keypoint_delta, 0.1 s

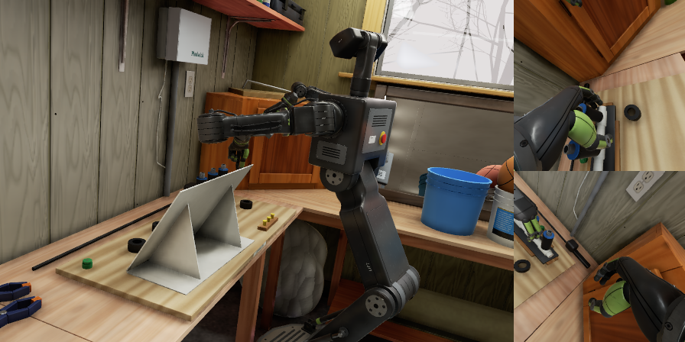R 93 254 1869, 0 100 0, -100 0 8, 35, tips 15 22 124, 24 72 126, 6 72 126, -10 40 66, -22 39 60. L -19 394 1609, 0 100 0, 11 0 -99, 62, tips 15 -8 124, 24 -85 125, 6 -86 125, -10 -40 66, -22 -39 60. Base. Camera 584, 3 24 97, 99 -12 0

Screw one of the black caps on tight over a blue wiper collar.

R499500500497499500506499499t500500500m500500500r500500500l501501499 L525536522487500495512500505t500500500i500500500m500499500r500500500l500500500 B500500500
